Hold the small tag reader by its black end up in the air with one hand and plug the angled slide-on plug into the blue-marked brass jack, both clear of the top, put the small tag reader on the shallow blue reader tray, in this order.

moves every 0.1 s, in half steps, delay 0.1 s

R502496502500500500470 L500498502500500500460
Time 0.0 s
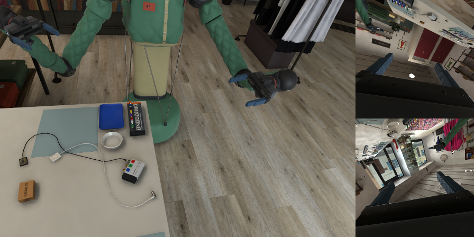C546 R391611445586507450550492586110e354708546 L571622409408507462538514409110e625689534

R508500497498500502500 L494500498496500498460
R519504487495502508500 L485502489490500493460
R539510469489504515500 L468506471481502485460
R560518452484506521500 L451512456472504474460
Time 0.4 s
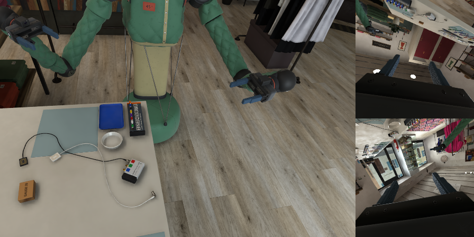C546 R394612443586509449551495586081e355708545 L569623408408508462539509408065e624689533

R577524438480508527500 L436516443462504467468
R583526432477508532500e514492455 L429520436459506465500
R586528430477508534500e512488451 L427522434457508463500
R586528428477508536500e510486447 L427522432455510458500
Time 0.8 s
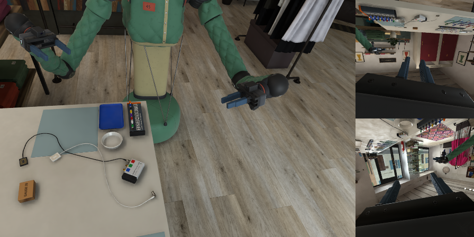C546 R409618430581518444554518582080e356707539 L555627395409520462533476409026e619686523

R584530430477508538500e508482444 L431522436455512458500
R584528430477506540500e511478441 L433520439457514461500
R584530428479504540500e513474437 L437522439457514461500
R586532426479504542500e515472433 L437524439457516461500
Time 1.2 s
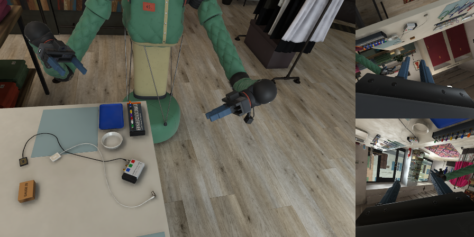C546 R426624415572529437549544575080e358704528 L541633381413533462513442420026e612679510

R584534428479502544500e518470429 L442526443459518461500
R584534428478502548500e522468425 L442524443459522461500
R580532430480500551500e524464422 L448522446461524461500
R580532430482498551500e528460420 L450522448461524461500
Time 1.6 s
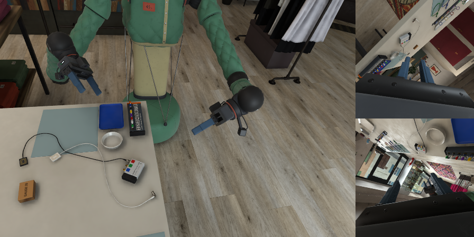C546 R443632399560540431531568566080e360698515 L528638368419546463483421441026e604672498

R578534430484496553500e532458418 L452522450463526461500
R573534433486496553500e536456421 L454522452463526461500
R569532437486494553500e538454423 L457524455465528461500
R567532439488492555500e540450423 L459526455465530461500
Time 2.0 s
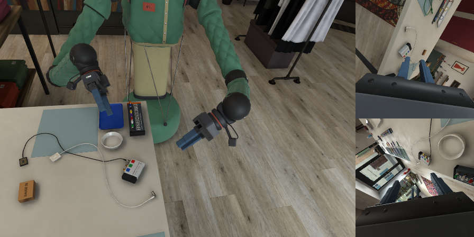C546 R459640384544552427501581558080e366689499 L518644357427558464451419469026e597663488

R559532442492492556500e540450427 L463524457467532463500
R554530446494490556500e542448429 L465524459469534463500
R550528450496488554500e543448433 L467524461471536462500
R548528452496488554500e547448435 L469524463471538462500
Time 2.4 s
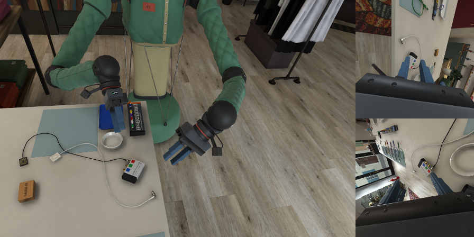C546 R470648372527562426466578552080e373679485 L510650348435568466427431502026e590653480

R542530455500488554500e547448439 L473524466471538464500
R537530461502486554500e541440441 L478528468473538464500
R535526467504484552500e527420440 L480528470475540464500
R527526468506484553500e523412442 L482528473477542464500
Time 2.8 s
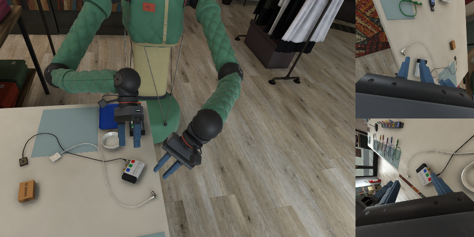C546 R479655362508569428433558547080e380667473 L504657340445578469417456536026e581644473

R516528473508484551500e522408444 L486530477479542466500
R514530477512484551500e530414448 L490534479481544466500
R504532480514484549500e529420456 L495536484482544469500
R497534484515484545500e533438464 L499538488484542469500
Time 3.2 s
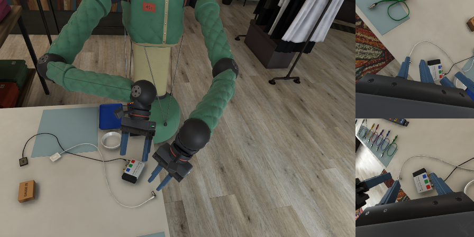C546 R482662356490573432413526541080e383648462 L501664334456585472426483565026e572636468

R491530489513486537500 L503534492488532475500
R492522495510490525500 L502524496491522483500
R496512500505494514500 L502510500495514492500
R500502502502498506500 L504502502
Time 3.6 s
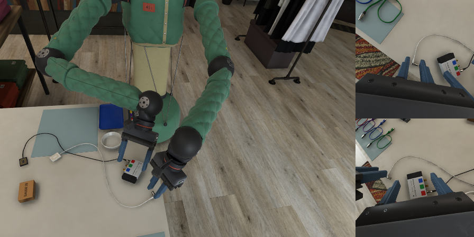C546 R481668354479574437406503535080e386639457 L501671332463589474440498580026e565632466

hold
hold
R502496502
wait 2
R504494502
hold
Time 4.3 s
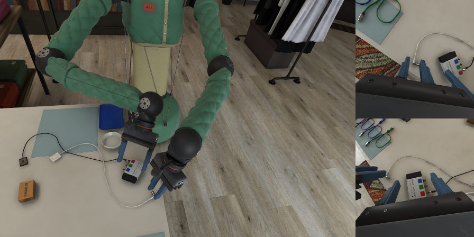C546 R480668354477574437406500534080e387638456 L501672332464590474442500581026e565632466

R504494504
hold
hold
R500504496500500500492 L500502502500500500496
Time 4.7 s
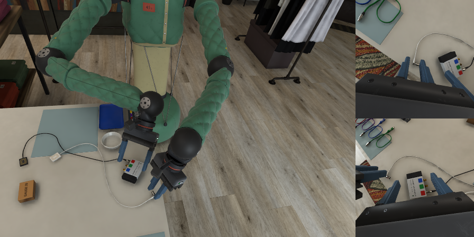C546 R481668354477574437406500534080e387638456 L501672332464590474442500581026e565632466

R499514490 L498508502
R497524482 L496516502
R496528480500498500500 L496522502
R498526480 L494522502
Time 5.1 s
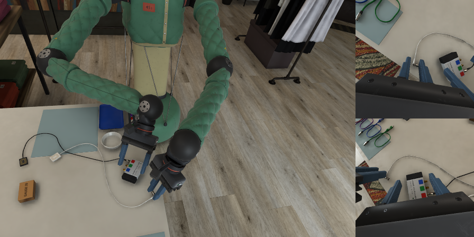C546 R480671351477574437406500534072e388639456 L500674332464590475442500581022e564633466

R495520484 L494518500
R497514488 L494512500
R495512492e514496495 L498508502
R498506496
